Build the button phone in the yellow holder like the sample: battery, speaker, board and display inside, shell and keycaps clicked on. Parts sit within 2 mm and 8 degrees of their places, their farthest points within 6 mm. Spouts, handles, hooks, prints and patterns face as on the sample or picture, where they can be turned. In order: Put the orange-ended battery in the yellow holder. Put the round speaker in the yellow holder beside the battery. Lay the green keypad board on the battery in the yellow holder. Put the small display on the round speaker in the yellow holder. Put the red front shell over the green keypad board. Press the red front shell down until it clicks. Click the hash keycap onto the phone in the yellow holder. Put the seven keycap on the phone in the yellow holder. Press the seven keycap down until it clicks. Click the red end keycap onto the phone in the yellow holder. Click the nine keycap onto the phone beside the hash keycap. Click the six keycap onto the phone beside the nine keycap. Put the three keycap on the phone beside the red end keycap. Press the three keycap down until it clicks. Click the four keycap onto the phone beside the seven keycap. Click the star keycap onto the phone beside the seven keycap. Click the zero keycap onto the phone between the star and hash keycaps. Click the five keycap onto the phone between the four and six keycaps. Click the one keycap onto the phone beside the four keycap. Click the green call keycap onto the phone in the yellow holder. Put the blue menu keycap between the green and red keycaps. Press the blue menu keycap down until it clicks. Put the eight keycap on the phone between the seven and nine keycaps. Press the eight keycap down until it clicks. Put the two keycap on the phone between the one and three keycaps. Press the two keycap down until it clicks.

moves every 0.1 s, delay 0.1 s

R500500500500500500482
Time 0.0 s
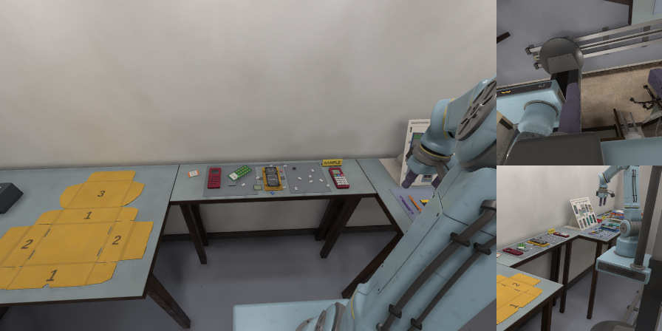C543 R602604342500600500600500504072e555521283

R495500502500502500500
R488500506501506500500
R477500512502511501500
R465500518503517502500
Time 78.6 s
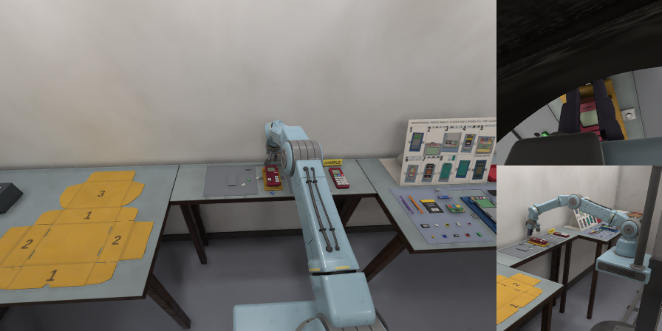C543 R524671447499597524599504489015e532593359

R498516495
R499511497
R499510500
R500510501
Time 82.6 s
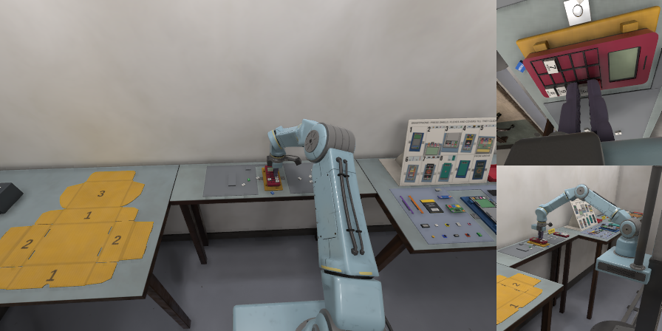C543 R527672420501600499496501600009e545579354

hold
hold
hold
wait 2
R500498499
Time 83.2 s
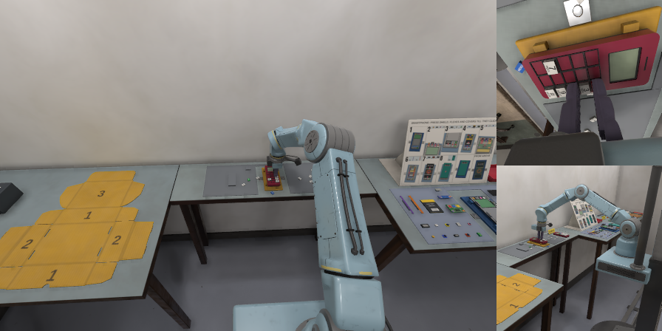C543 R527673420501600499496501600014e545579354

R500496500
R502495504502500500500
R503498507503500500500
R503501506503500500500
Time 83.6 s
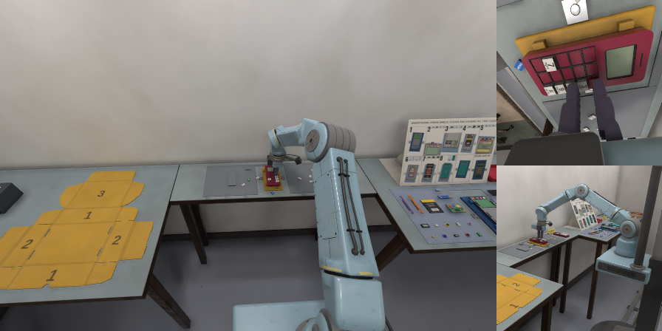C543 R528671421501600501496499600015e545578353

R502505504
R501510502501500500500
R500514501
R500519501
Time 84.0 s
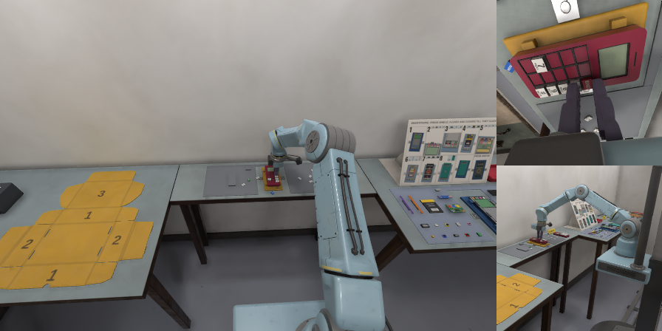C543 R528673423501600503496497600015e546579354

R500523501
R500524501
hold
hold
R500512501
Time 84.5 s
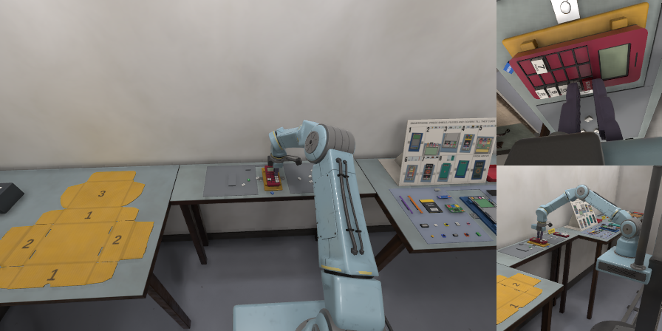C543 R528673424501600504496496600015e545580355

R500500501
R500494501
R501489501501500500504
R507485502
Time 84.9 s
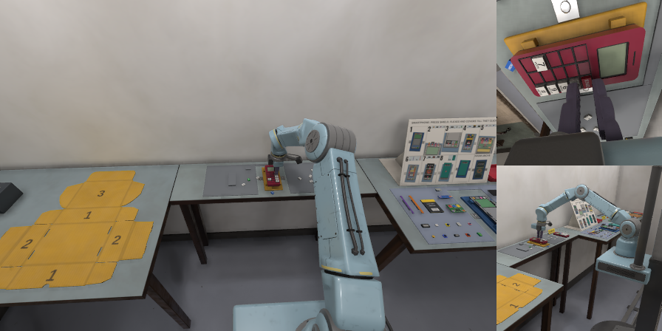C543 R528671423501600503496497600015e546578354

R515485503500499500500
R528488506499497500500
R538494508499495500500
R544499510499495500500
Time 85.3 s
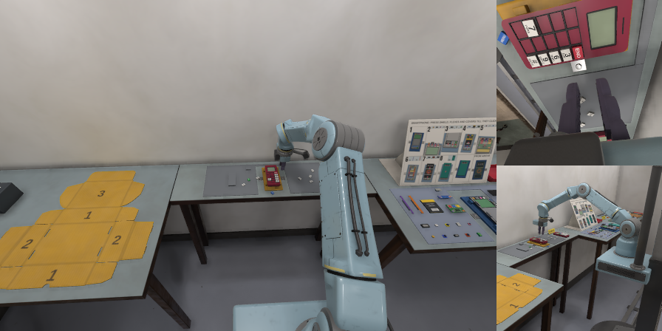C543 R537666425501600503493498600019e549576352

R547502511499495500500
R548506511499495500500
R548511510499495500500
R545514510499495500500
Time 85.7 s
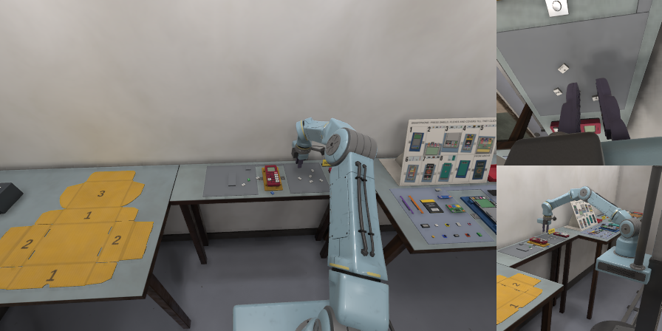C543 R558667429501600501485499599019e559583353

R541515510500495500500
R532512507500496500500
R521508505
R509504503500499500500
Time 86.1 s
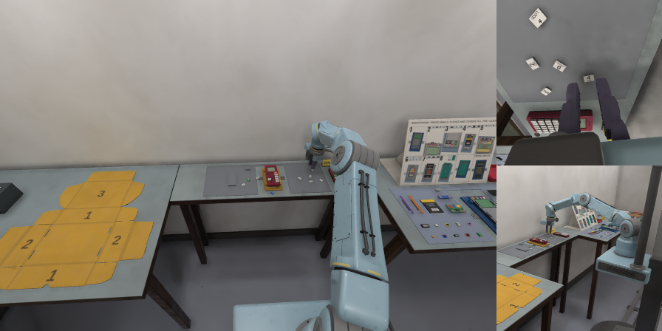C543 R574673432501600500479500598019e567594355

hold
hold
hold
R501509501
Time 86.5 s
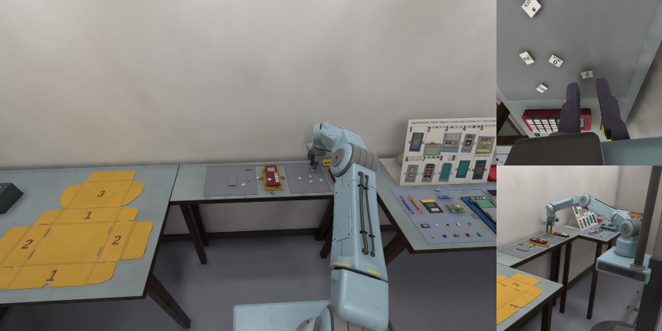C543 R575673433501600500478500598019e568596356

R502518501500499501500
R501518501
R500511501
R499507500
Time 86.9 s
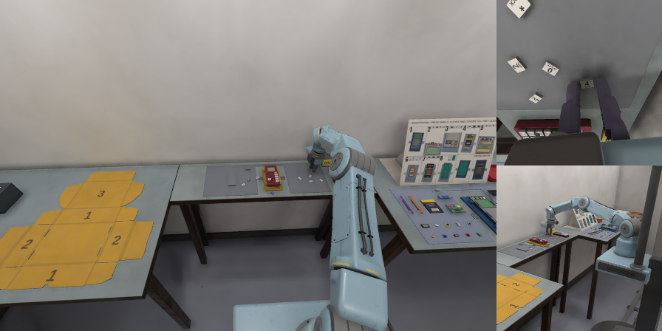C543 R576679433500600500477500597019e568601356

R500505500500500500493
R500501501
R500500502
hold
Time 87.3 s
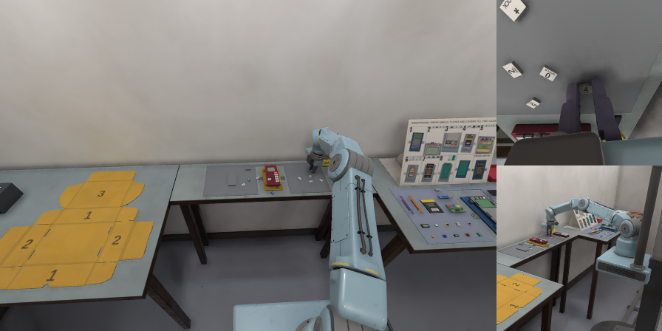C543 R575681434500600500477500597014e568602357

hold
R500500500500500500497
hold
R500499500500500500493
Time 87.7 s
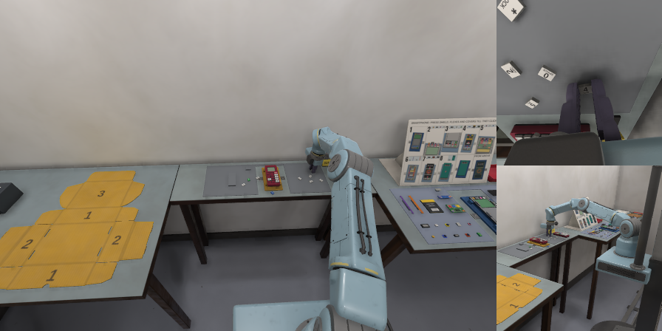C543 R575681434500600500477500597014e567603357

R500493500500500500493
R499487499500501500493
R491482497500508500500
R481480495500517500500
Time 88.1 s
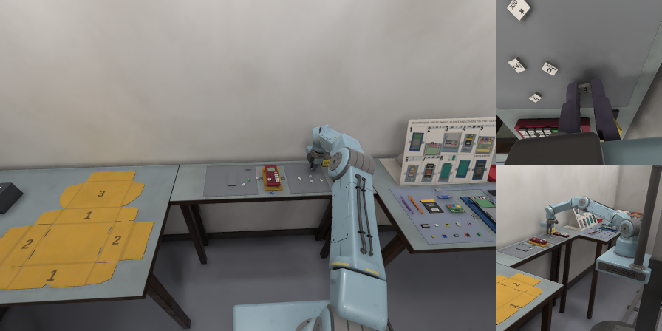C543 R575677434500600500479500598013e567601357

R468482491500527500500
R457484488499537500500e465463497
R451487486499543500500e447464498
R447490486500547500500e437468496
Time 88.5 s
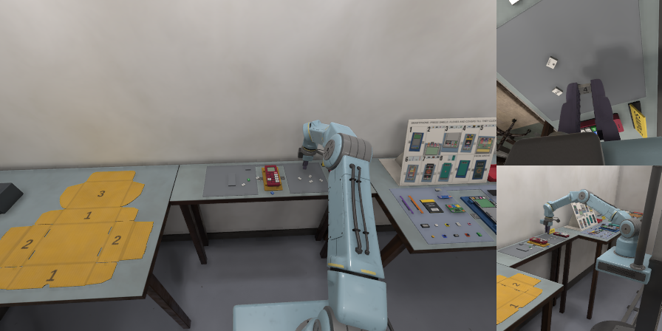C543 R560670430500600500525500597013e559587355

R449495486500547500500e441478495
R449500486500546500500e449486495
R449504486499546500500
R448505486499546500500
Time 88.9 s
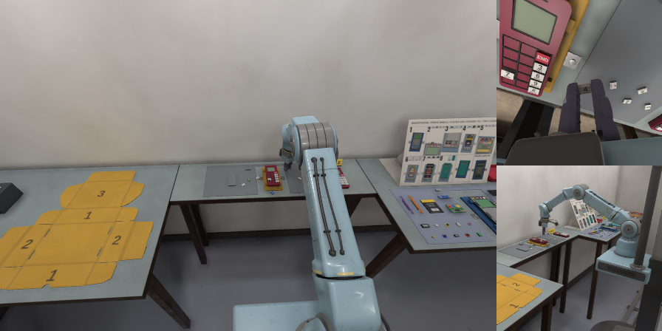C543 R537668423500600501581500558013e535577353

R453505488500542500500
R465504490500531500500
R479503494500519500500
R491502498499509500500
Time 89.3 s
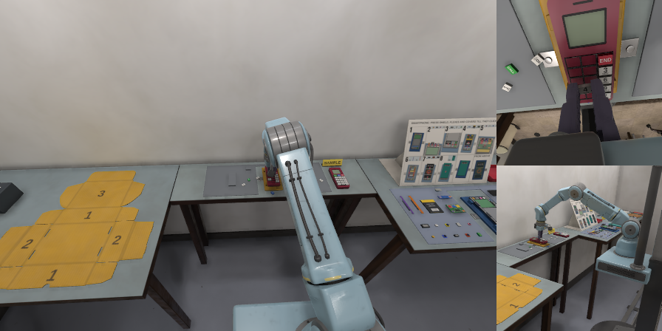C543 R519670419500600501600500508013e518575350

hold
R500500500
hold
R500501500
R500504500
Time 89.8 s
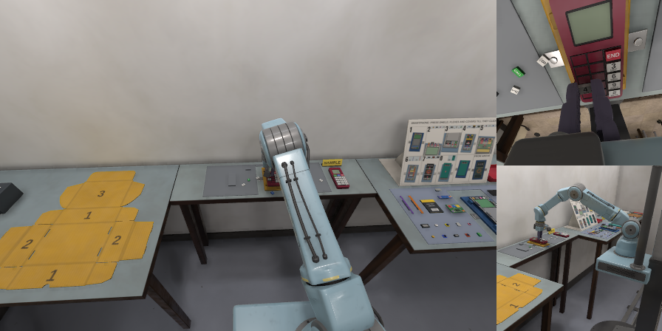C543 R518670418500600500600500503013e515575349

R499506500
R499506500
R500506500
R500509500
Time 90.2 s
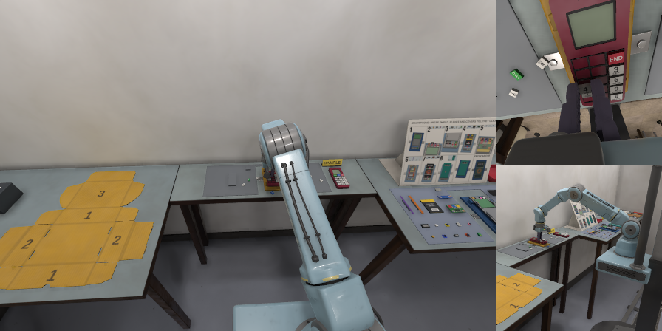C543 R518672418500600500600500504013e515577350

R500511500
R500514500
R500518500
hold
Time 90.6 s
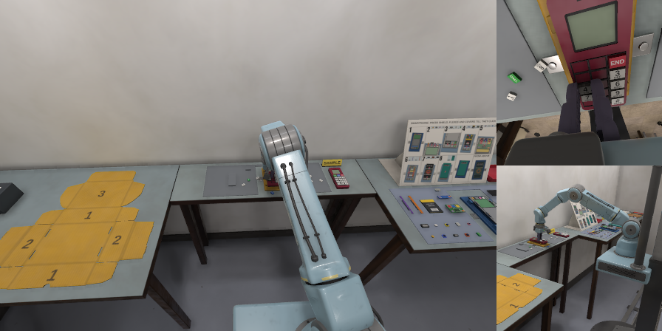C543 R518674419500600501600500503013e515578351

R500515500499499500510
R499506500499499500505
R499500499499500501500
hold
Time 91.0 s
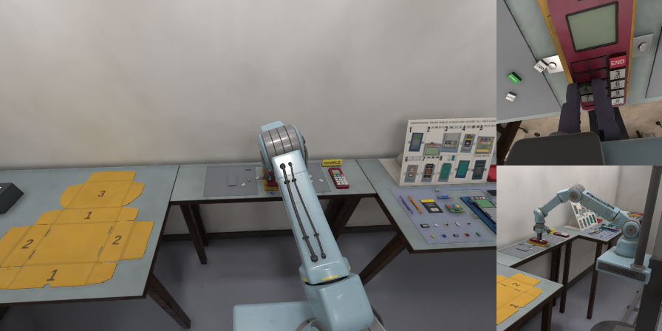C543 R518674419501600501600499504018e515578350

R500499500
hold
hold
hold
hold
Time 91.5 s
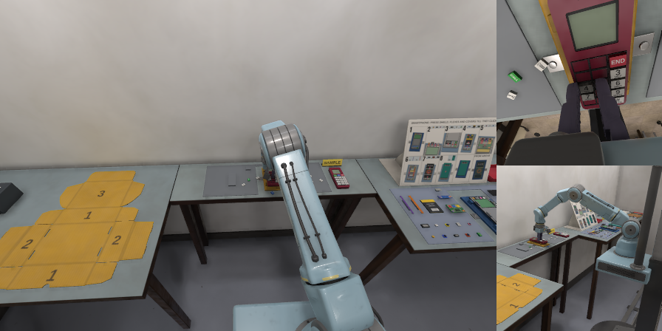C543 R518673418500600500600500504018e515577350

R500494500
R501488500500501500500
R507485501500505500500
R515487502500511500500
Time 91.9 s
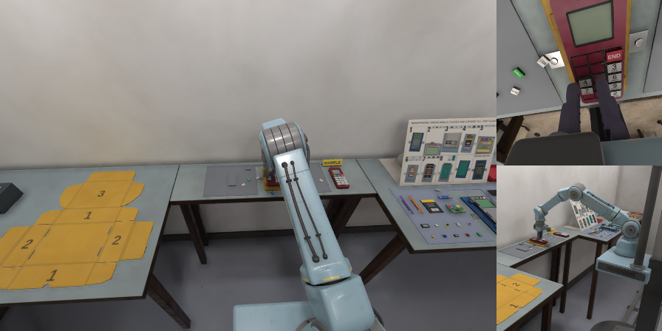C543 R518670419500600500600500502018e516576349

R528490504500520500500
R539495505500529500500
R547502507500534500500
R548507507500535500500
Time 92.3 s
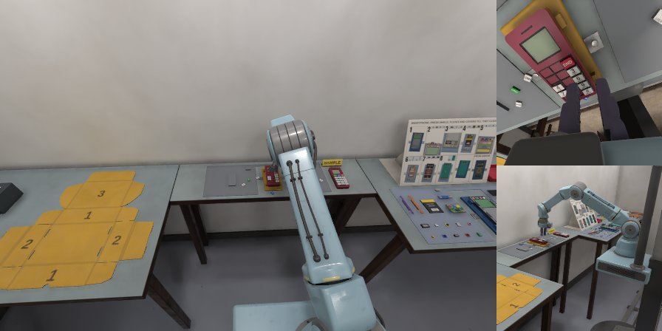C543 R532667420500600501595500468018e519574350

R548512507500534500500
R544515506500531500500
R532513504500523500500e510517508
R521509502500515500500
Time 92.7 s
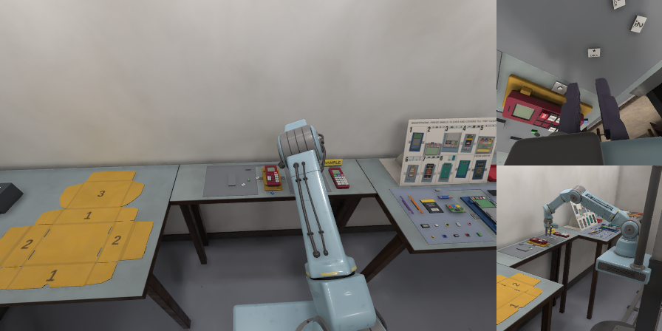C543 R551672423500600500569500428018e528581354

R509505502500507500500
hold
hold
R500500500500500500500
R500502500
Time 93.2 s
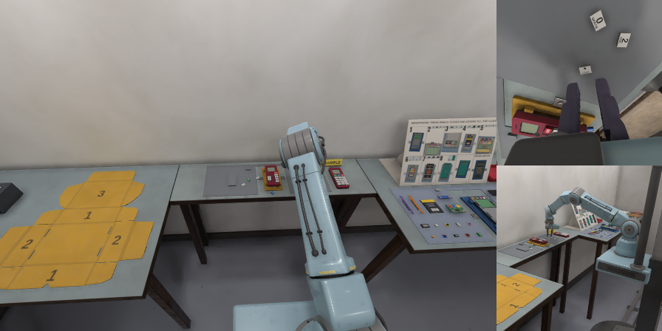C543 R555673424500600500562500421018e529584356

R500509500
R501515500
R501515501
R500511501
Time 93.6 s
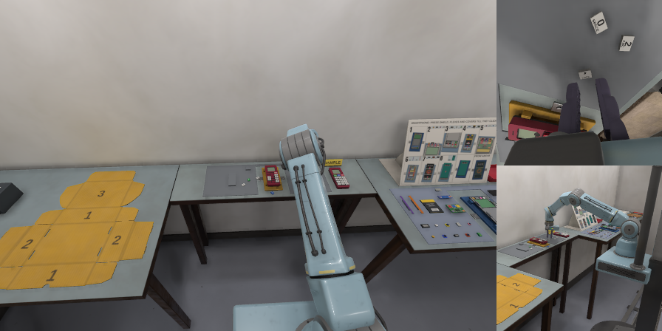C543 R555677423500600500562500421018e530587356

R499507500
R500504499500500500494
hold
R501500499
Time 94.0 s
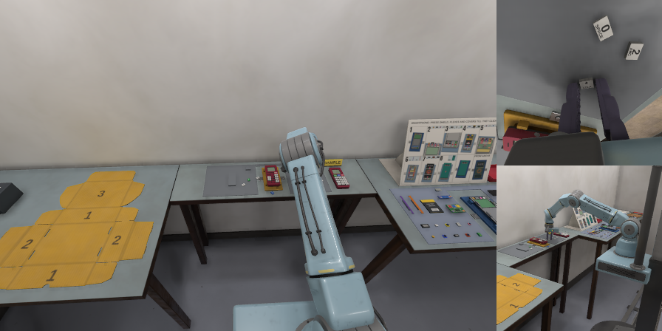C543 R555681424500600500562500421017e530589357

R501500499500500500497
hold
hold
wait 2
R500492500500500499493
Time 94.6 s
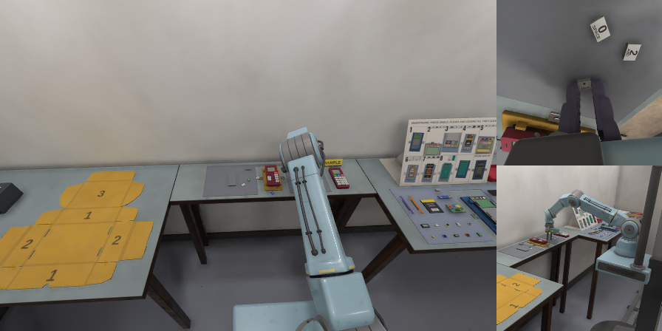C543 R555681423500600500562500421014e530588357

R499484500500499499493
R493479498500495500493
R484479494500489501500
R471481489500480500500
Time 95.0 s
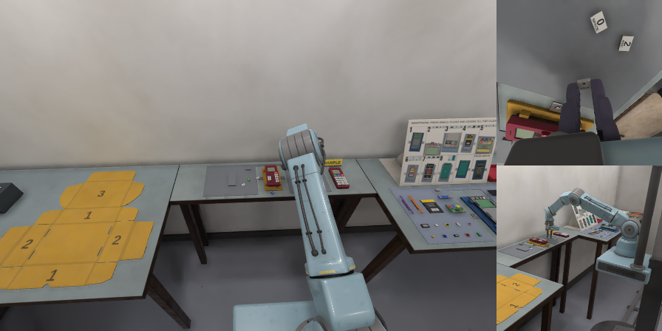C543 R554675423500600500564500423013e529584356

R461484486499472500500
R454491484499467500500
R452497483500465500500
R453502483500466500500
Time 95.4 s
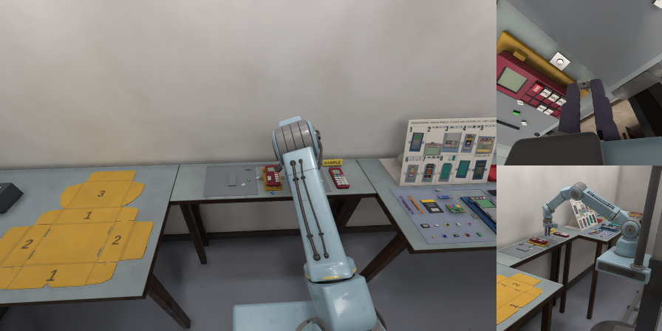C543 R538668417500600500589500454013e522574350

R457505485500469500500
R468505489500477501500
R480503493500486501500
R490501496500493500500
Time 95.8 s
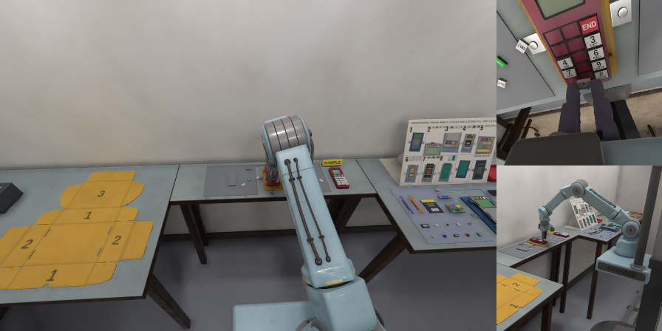C543 R521670411500600500600500497013e516569346

hold
hold
hold
hold
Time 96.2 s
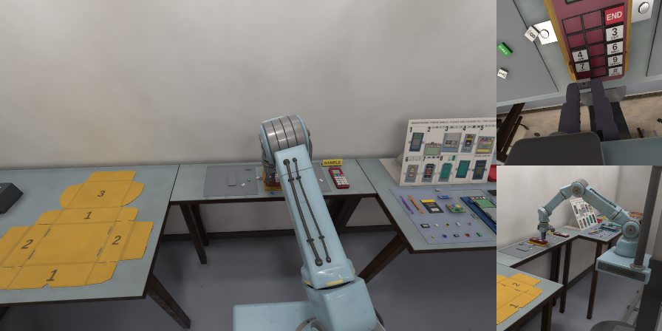C543 R518670410500600500600500503013e515569345

hold
R500504501500499501500
R501507501
R501507500
R499506500
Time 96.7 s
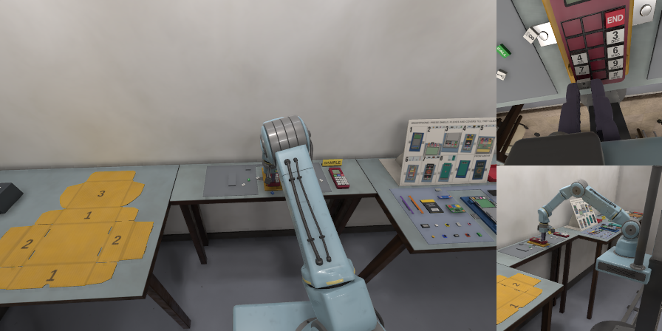C543 R518672410499600500600501504013e516570346

R499508500
R500511500
R500514500
R500519500
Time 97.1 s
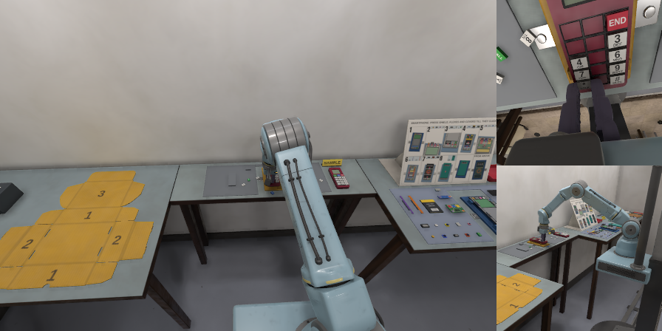C543 R518673411499600501600501504013e515571347

R500519500
R500517500498499500510
R500509500498499500505
R499501500
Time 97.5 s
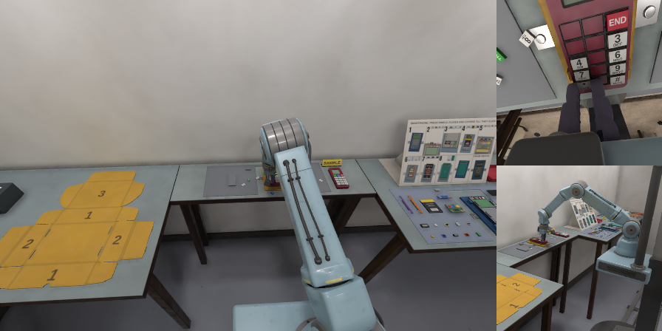C543 R518674411500600501600500504013e515571348

R499500500
R499499500500500501500
R500499500
hold
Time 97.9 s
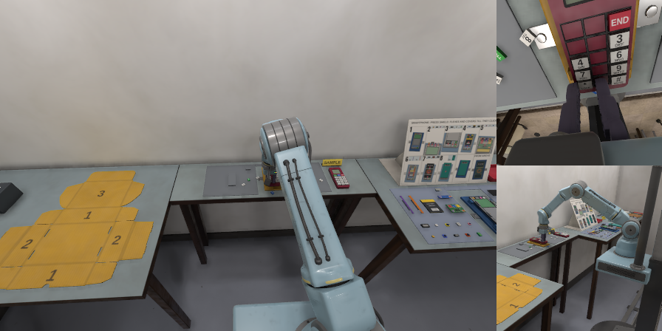C543 R518673410500600500600500504018e515571347

hold
hold
R500494500
R501488500500501500497
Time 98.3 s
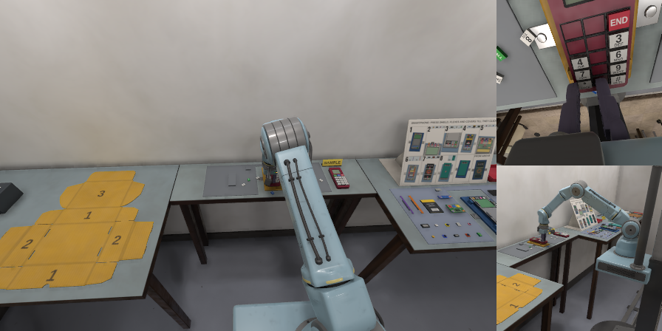C543 R518673410499600500600501504018e516571347

R508485502500503500500
R517486506500506500500e505496499
R530489511500511500500
R541493514500515500500
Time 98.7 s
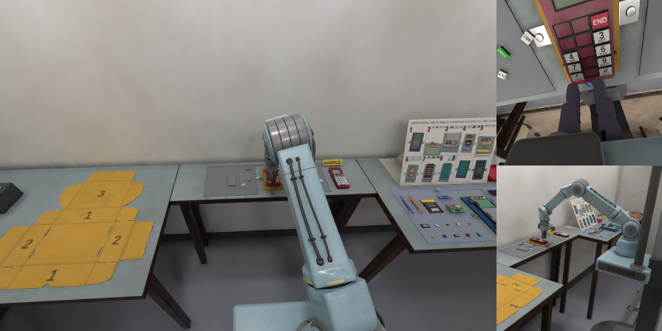C543 R522668411499600500600501500015e517568346

R549498516500518500500
R552502517500520500500
R552507517500520499500
R551511517500519499500
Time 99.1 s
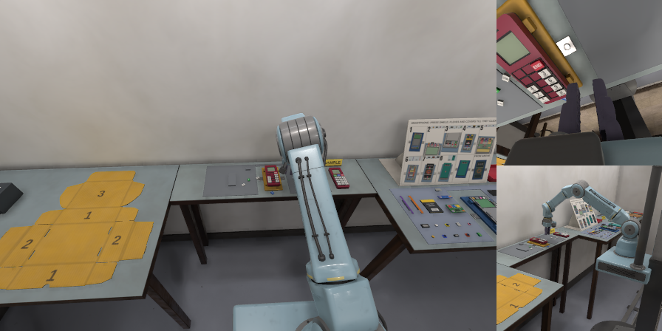C543 R542666418499600500596501474015e526572350

R549513516500519500500
R545514515501517500500
R534512511501513500500
R523509507500508500500
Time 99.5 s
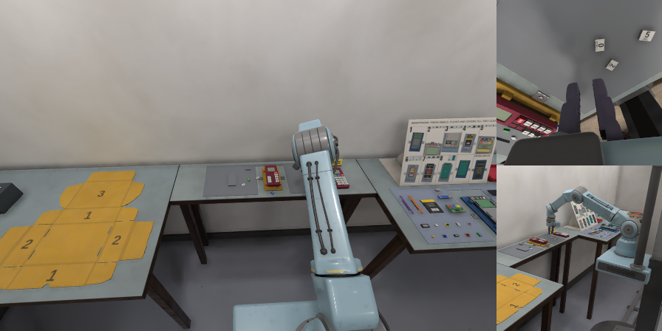C543 R563671425500600500586500448015e538584356

R511505503500504500500
hold
hold
hold
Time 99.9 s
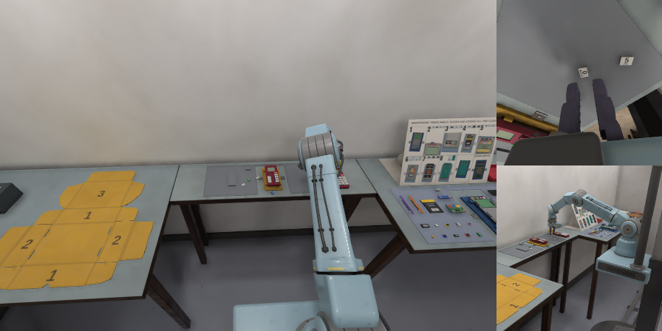C543 R569674426500600500581500442015e542588357

R500508502
R500515502
R501516501
R500511500
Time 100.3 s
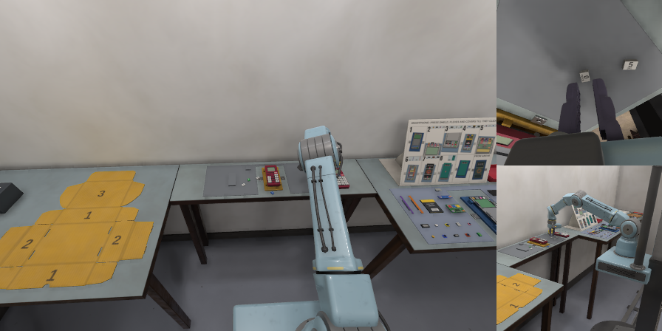C543 R569677427500600500581500442015e543591358

R500507500
R500504500500500500494
hold
R501500499
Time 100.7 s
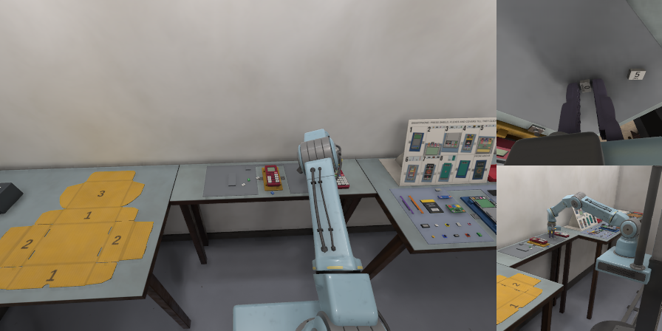C543 R569681427500600500581500442012e543593359

hold
hold
hold
R500495500500500500495
R500489500500499500495
